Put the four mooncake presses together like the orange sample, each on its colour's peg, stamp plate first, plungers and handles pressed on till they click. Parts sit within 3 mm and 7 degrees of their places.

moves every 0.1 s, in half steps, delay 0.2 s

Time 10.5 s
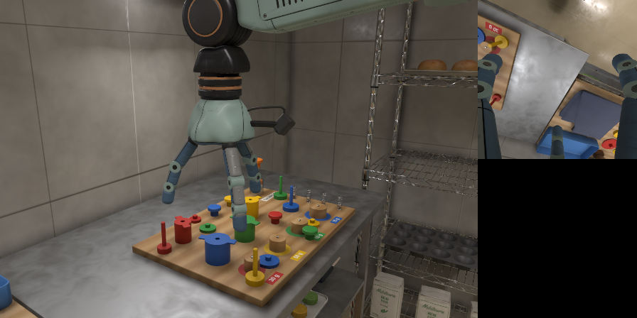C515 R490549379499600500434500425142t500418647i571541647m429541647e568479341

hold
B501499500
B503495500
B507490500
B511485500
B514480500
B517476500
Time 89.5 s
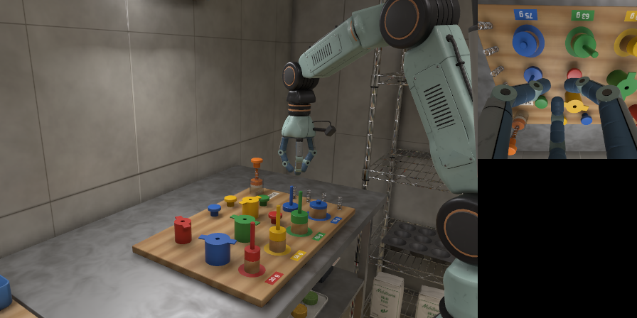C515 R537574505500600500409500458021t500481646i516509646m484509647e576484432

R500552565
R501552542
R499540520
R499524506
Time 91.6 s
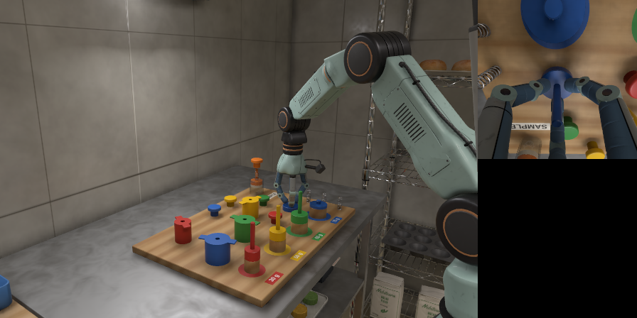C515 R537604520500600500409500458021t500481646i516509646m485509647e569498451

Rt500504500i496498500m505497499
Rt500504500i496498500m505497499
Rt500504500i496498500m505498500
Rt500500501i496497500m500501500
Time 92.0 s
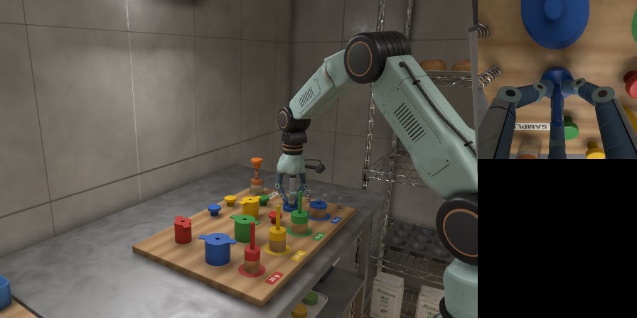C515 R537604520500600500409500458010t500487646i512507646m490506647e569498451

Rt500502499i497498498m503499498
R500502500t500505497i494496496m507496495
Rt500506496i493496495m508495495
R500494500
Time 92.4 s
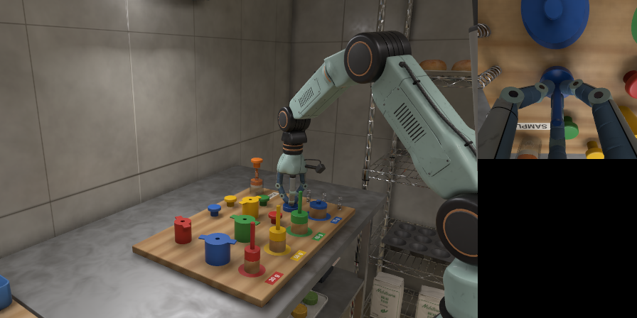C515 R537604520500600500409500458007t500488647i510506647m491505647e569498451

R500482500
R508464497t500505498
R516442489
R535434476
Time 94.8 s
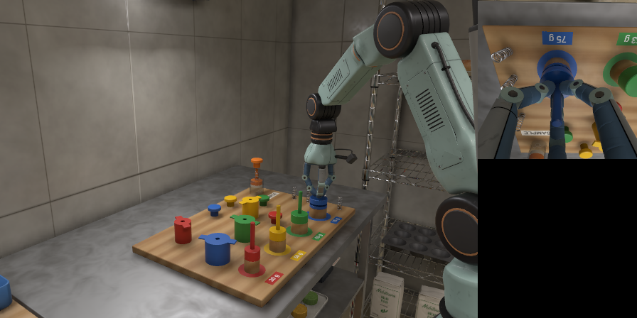C515 R555594508500600500409500458006t500488646i510506646m492504646e578486437

hold
hold
R500506500
R500512500
R500518500t500506497i493496496m506495496
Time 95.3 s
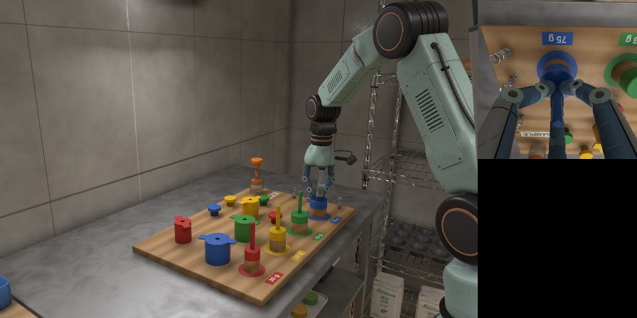C515 R555595508500600500409500458006t500488646i510506646m492504646e578486438

R500524500t500507497i492496496m507495496
R500528500i491495495m508494495
R500532500t500507497i491494495m510495495
R498534500
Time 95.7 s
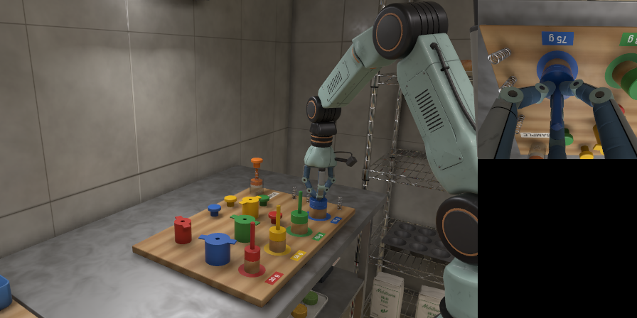C515 R555596508500600501409500458005t500489645i509506645m492504645e578486438

R498532500
R498524500
R498514500
R500504500
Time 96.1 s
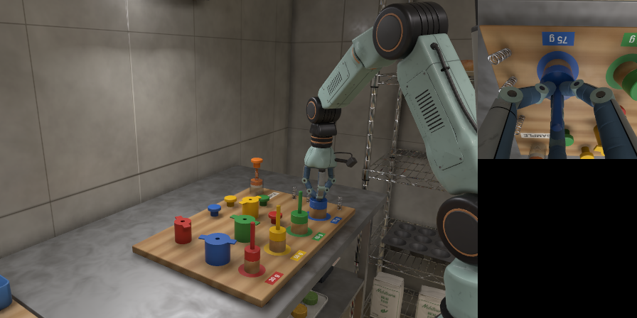C515 R556596508500600501409501458005t500489645i509506645m492504645e578486438

R500496500
R500496500
Ri490494495
hold
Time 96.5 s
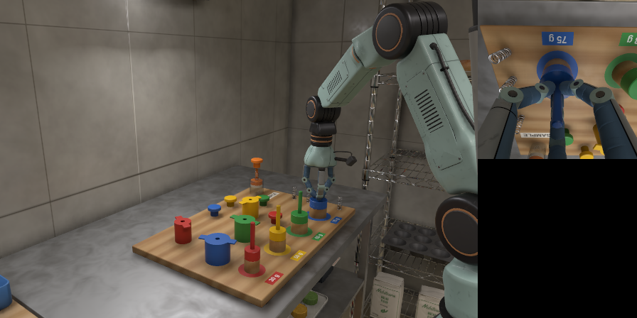C515 R555595508500600500409500458005t500489646i510506646m492504646e578486438

hold
Rt500504498i495497497m505497497
Rt500501500i500500499m501500500
Rt500498500i502501500m498501500
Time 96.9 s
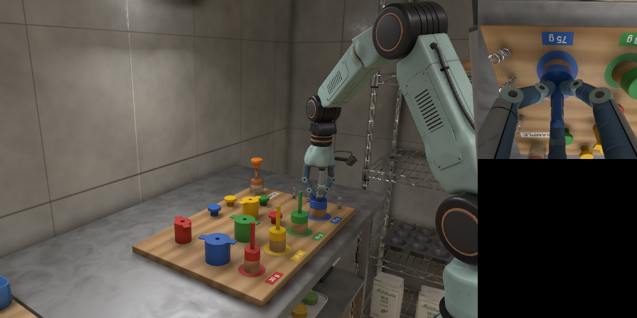C515 R555595508500600500409500458005t500488646i510506646m492504646e578486438

Rt500496500i504502500m496502500
Rt500489500i509505500m489506500
Rt500477500i520511500m478513500
Rt500479500i519511500m479512500
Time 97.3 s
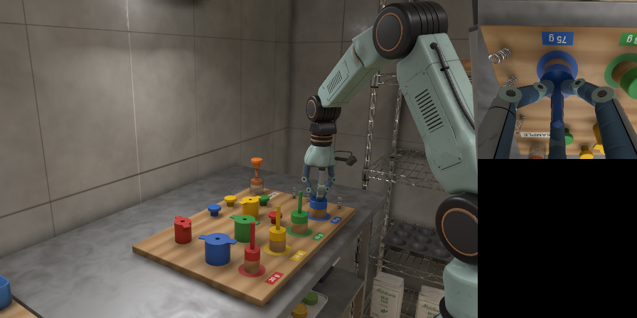C515 R555595508500600500409500458015t500484646i514508646m488507646e578486438

Rm485509500
Ri506504500
hold
hold
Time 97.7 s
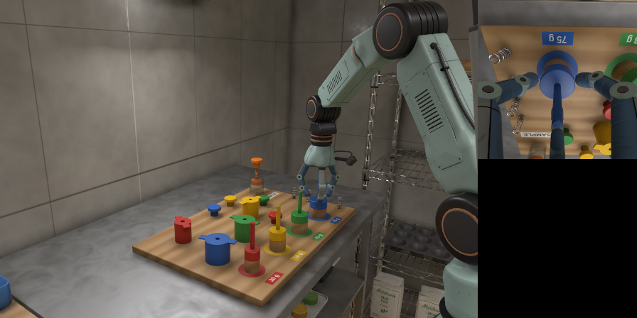C515 R555595508500600500409500458058t500463646i532518646m468518646e578486438

hold
R500492500
R500480500
R500458500
R500432500
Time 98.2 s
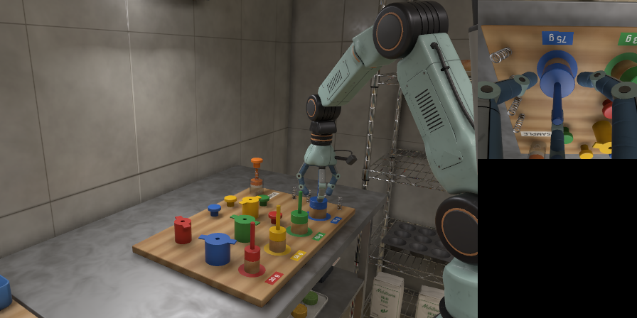C515 R555594508500600500409500458059t500463646i532519646m468519646e578486438

R493420497
R481426493
R457440483498498500500
R428462471
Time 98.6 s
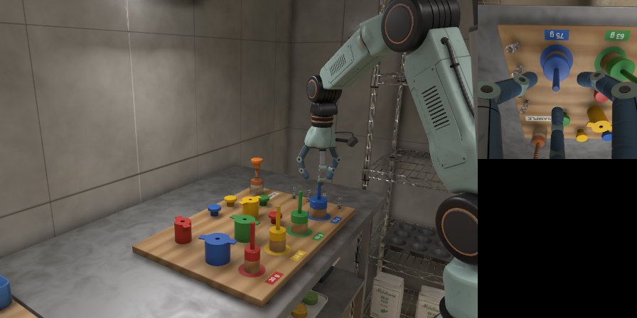C515 R554578508500600501409500458059t500463646i532519646m468519646e580482431

R411480464
R402490461
R402496461
R402498461500498502500
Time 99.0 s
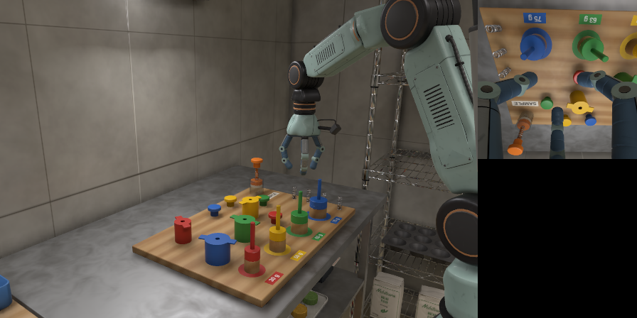C515 R539572501500600500410500457059t500463646i532519646m468519646e578482428

R402502461
R401504461
R402508461500498500500
R402510461
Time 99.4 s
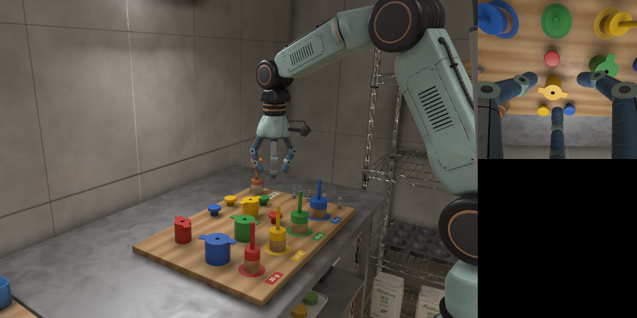C515 R515572491500600500410500456059t500463646i532519646m468519646e570484429

R402514461
R402516461
R403518463500498502500
R402522461
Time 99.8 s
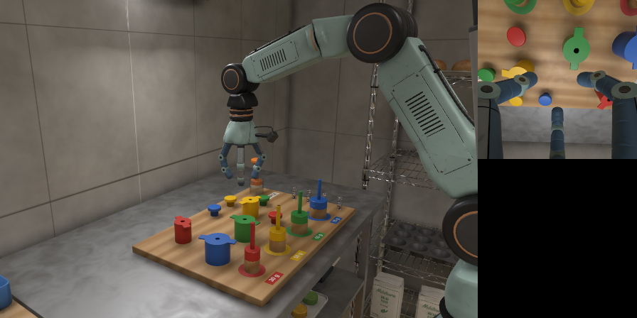C515 R496574483501600500411501455059t500463646i532519646m468519646e563488430

R405528463
R407534462498498502500
R415542465
R426550471
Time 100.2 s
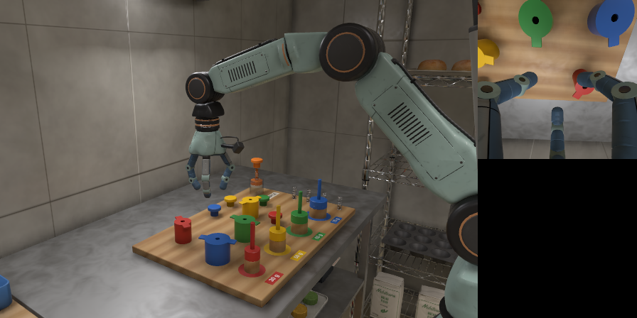C515 R473580473501600500411500454059t500463646i532519646m468519646e547500431

R446550480
R472542488
R491524497
R500510500
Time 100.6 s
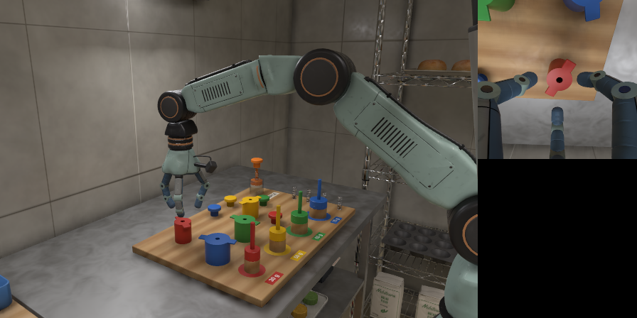C515 R462590469500600500411500454059t500463646i532519646m468519646e539508431

R500502500
hold
hold
R502510500
R502522500
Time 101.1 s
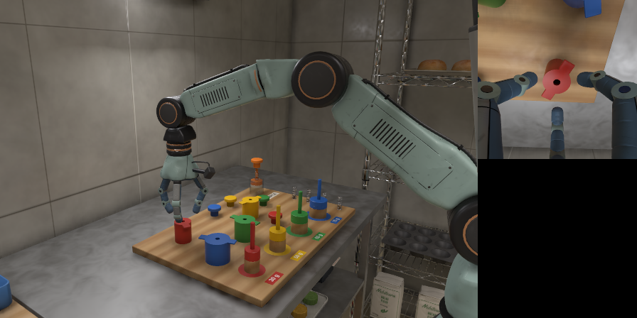C515 R461592468500600500411500454059t500463646i532519646m468519646e537509432

R500532500
R500536500
R500530500
R500518500
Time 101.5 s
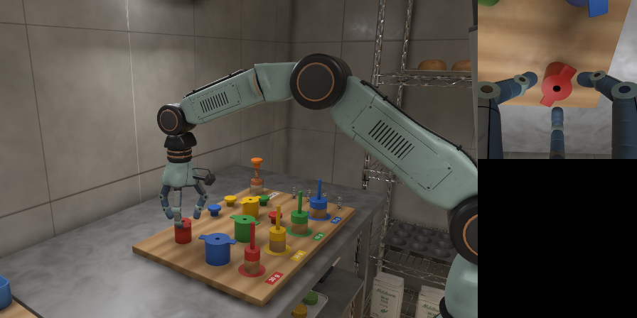C515 R461598468500600500411500454059t500463646i532519646m468519646e537510432

R500508500
hold
hold
Rt500504500i497498500m503498500
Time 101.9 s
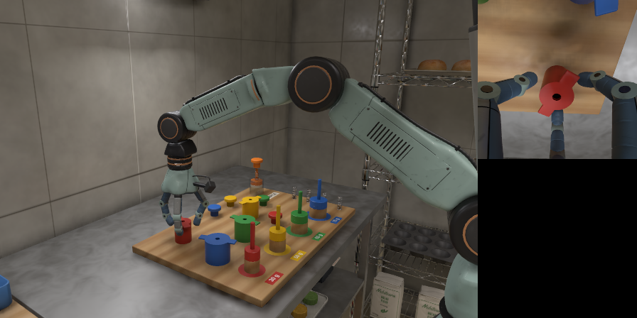C515 R461600468500600500411500454059t500463646i532519646m468519646e536511432

hold
Rt500504500m504498500
Rt500504501i497498501m503498501
Rt500504501i497498501m503498501
Rt500504500i496498500m504498500
Rt500506500i495497500m505497500
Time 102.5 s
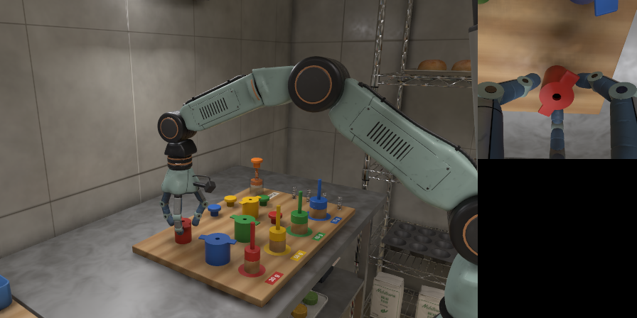C515 R461600468500600500411500454051t500467646i529517646m471517646e536511432

Rt500506500i495497500m505497500
Rt500505500m504497500
Rt500503499i497498499m503498499
Rt500507497i491494496m509494496
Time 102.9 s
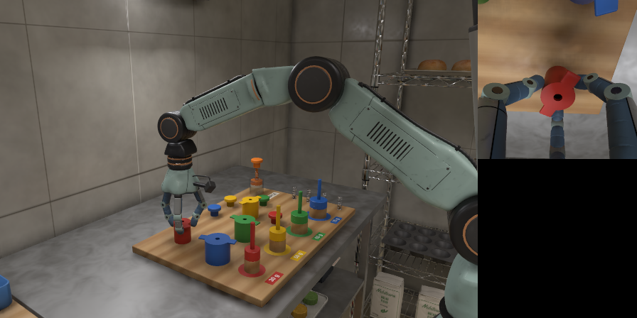C515 R461600468500600500411500454041t500473647i525514647m475514647e536511432

Rt500512495i485491493m515491493
R500498500t500514494i483490492m517490492
R500486500500502500500
R502468500500506500500
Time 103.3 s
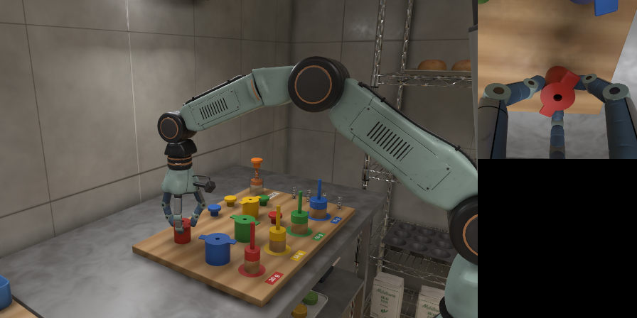C515 R461600468500600500411500454038t500474647i523514646m477514646e536511432

R507444495502514500500
R514422488502524500500
R527414477500532500500
R536418470498534500500
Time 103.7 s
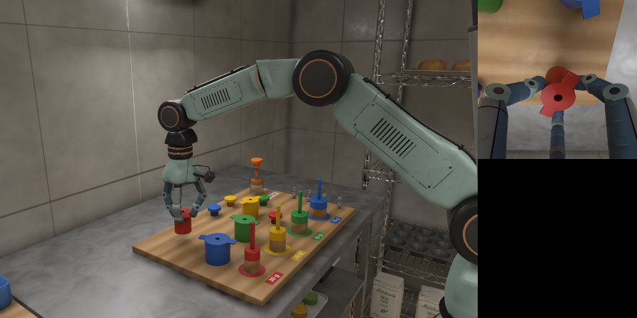C515 R463589467500600501407500463037t500474646i523514646m477514646e540506430

R541426465500536498500
R545434462500538498500
R548444460500536500500
R550450457500536500500
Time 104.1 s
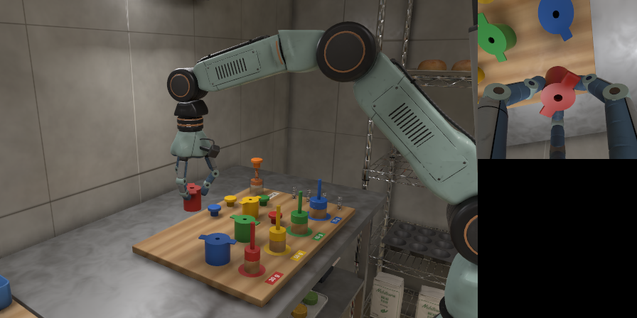C515 R471573460500600500401500490037t500475646i523514646m477514646e550494425

R553454455500538498500
R555462455498538498500
R559468452498536500500
R564474447500536500500
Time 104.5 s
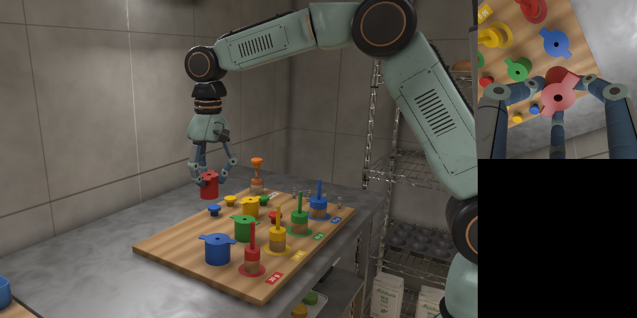C515 R482564452500600501401500514037t500475646i523514646m477514646e559486419

R568488442500536498500
R568506442500536498500
R557538452500534498500
R545566464498530498500
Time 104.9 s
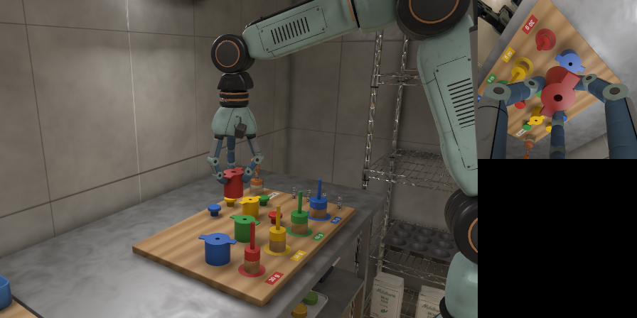C515 R497560439499600501410499544037t500475646i523514646m477514646e578477411

R523584480498520500500
R509588492
R502568500
R500540500
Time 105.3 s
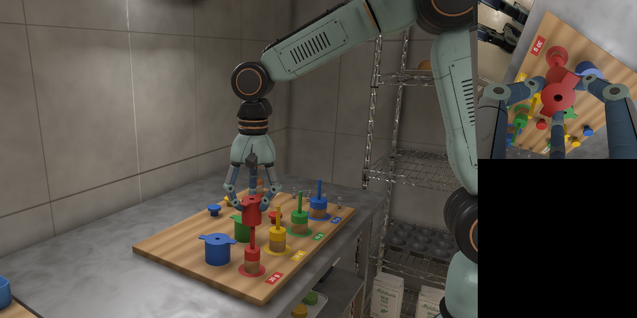C515 R504575434500600500418499557037t500475646i523514646m477514646e581476410

R500520500
R500506500500500500500
hold
hold
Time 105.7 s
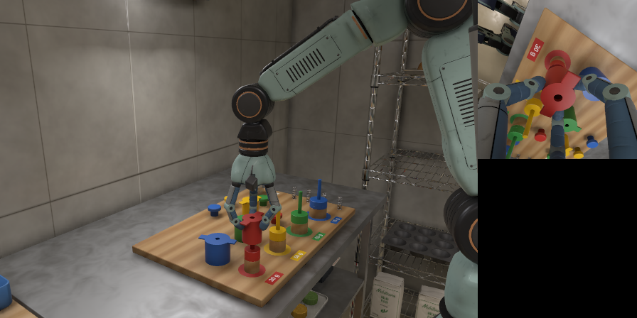C515 R504583434500600500418500557037t500475646i523514646m477514646e577477411

hold
R502502500500504500500m515489493
R502506500
R502508500
R500508500
R500510500
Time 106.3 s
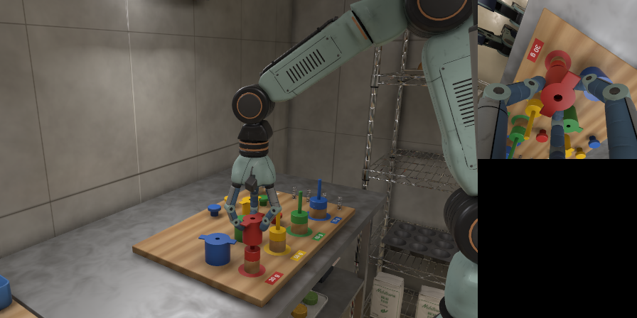C515 R504583434500600500419500559037t500474646i523514646m476514646e577477411

R500510500
R500510500
R500506500
hold
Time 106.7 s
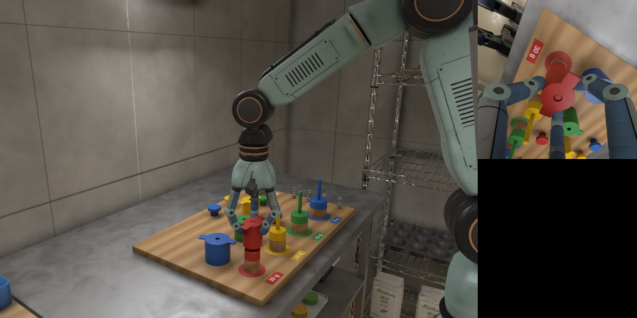C515 R504585434500600500419500558037t500474646i523514646m476513646e576478412

hold
R500510500
R500522500
R500534500
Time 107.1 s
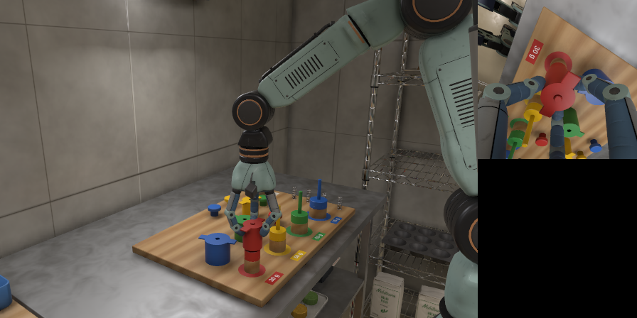C515 R504586434500600500419500558037t500474646i523514646m476513646e575478412

R500544500
R500546500
R500540500
R502528500
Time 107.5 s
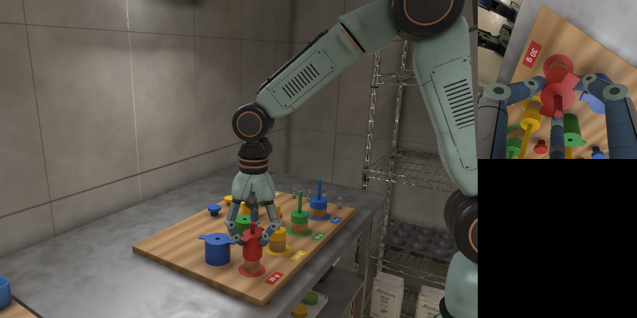C515 R504593434500600500419500558037t500474646i523514646m476513646e572479413

R500516500
Ri485489493m516490493
R500502500
hold
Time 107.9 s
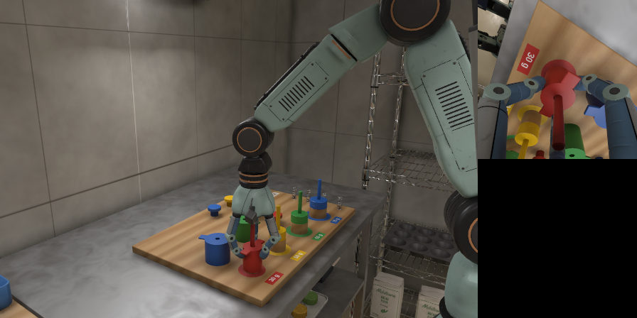C515 R504600434500600500419500559037t500474646i523514646m476513646e568481414

hold
Rt500507498i492495497m508495497
Rt500501500i499500500m500499500
Rt500498500i502501500m498501500
Rt500496500i503502500m496502500
Rt500489500i509505500m491505500
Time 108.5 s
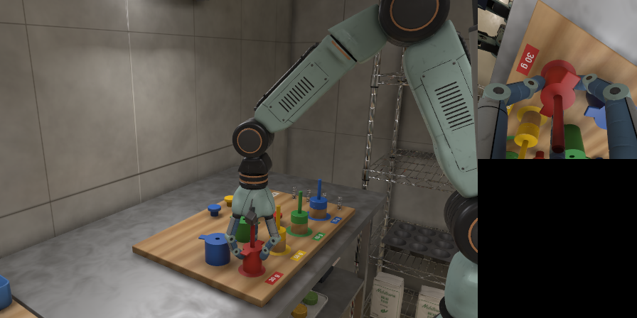C515 R504600434500600500419500559040t500473647i524514647m475514647e568481414

Rt500488500i510506500m490505500
Rt500492500i507504500m494504500
Rm498501500
hold
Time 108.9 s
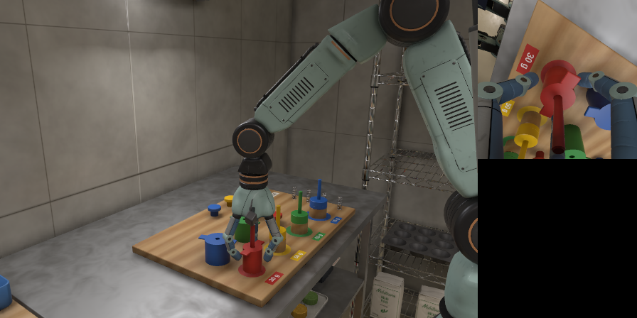C515 R504600434500600500419500559059t500462647i532519647m467519647e568481414

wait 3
R500492500
R500478500
R501460504
R500442512500502500500
R500440538500504500500
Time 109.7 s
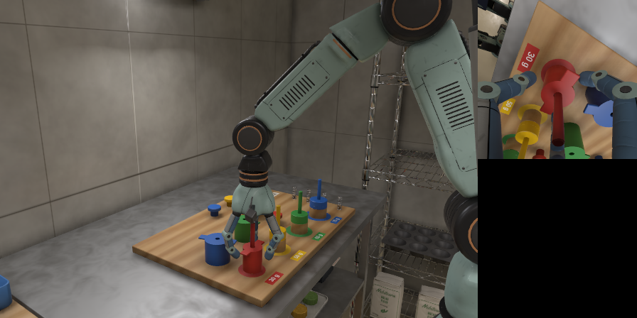C515 R504597434500600500419500558062t500461647i534520647m467519647e571480414

R502452573500506500500
R504470597500508498500
R503482607500510498500
R504488609502510500500
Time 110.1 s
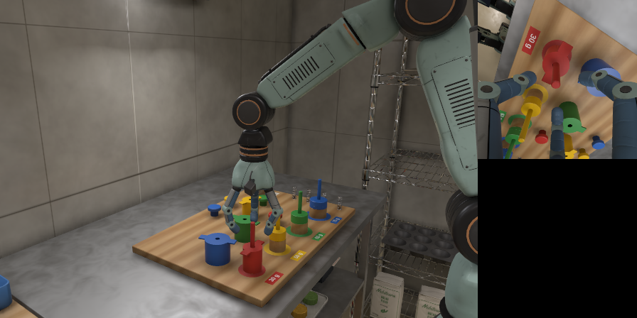C515 R504586442499600500420499561062t500461647i534520647m467519647e574479414

R504494611502510500500
R504498609502510500500
R502502611502510500500
R502508609502510500500
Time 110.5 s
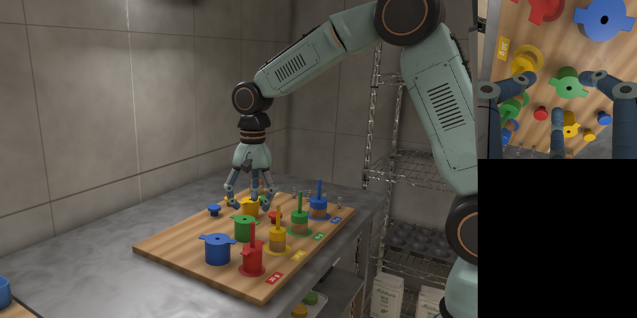C515 R505583466500600500425500566062t500461647i534520647m467519647e569482421

R504512609502512500500
R503518603502510500500
R504526599502508500500
R502532575502506502500
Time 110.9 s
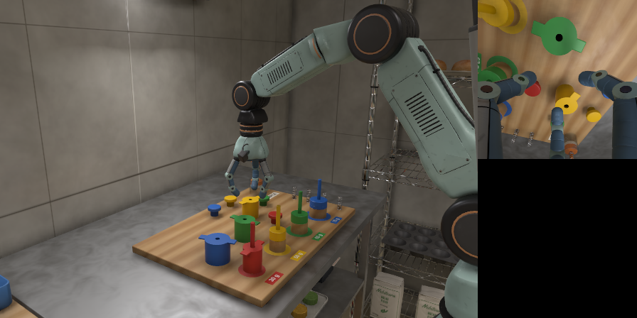C515 R505584489500600500431500572062t500461647i534520647m467519647e563490433

R501532544
R501522518
R499510504500500500500
hold
